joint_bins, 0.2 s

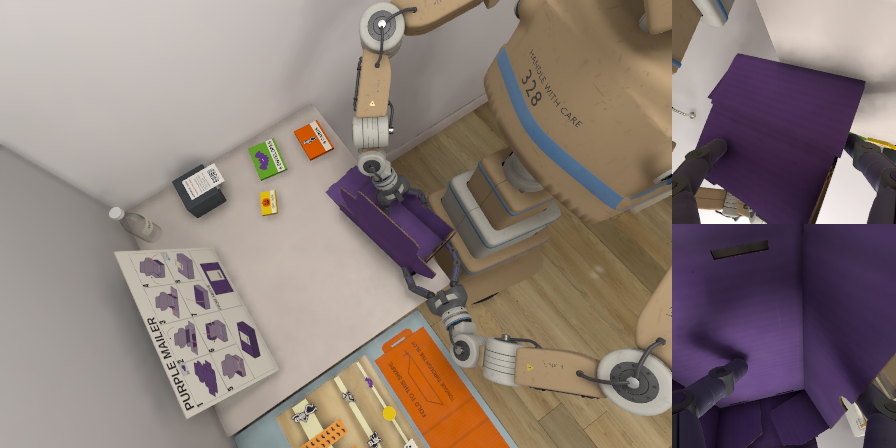R joints 81 10 -116 74 -40 24 -28, 346 -20 27, -27 47 -84, -96 -20 20, 71, tips 0 -41 145, 0 46 147. L joints 63 41 -106 75 -10 51 -23, 369 115 78, -12 -94 -32, 92 2 -40, 105, tips 0 61 146, 0 -61 147. Torso joints 505. Base. Camera 603 254 971, -7 -34 -94, -92 39 -7

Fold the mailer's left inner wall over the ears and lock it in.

128 128 128 128 128 128 128 186 128 126 127 128 126 127 128 128 128 128 128 128 128 181 128 128 128 128 128 128 128 128 128 128
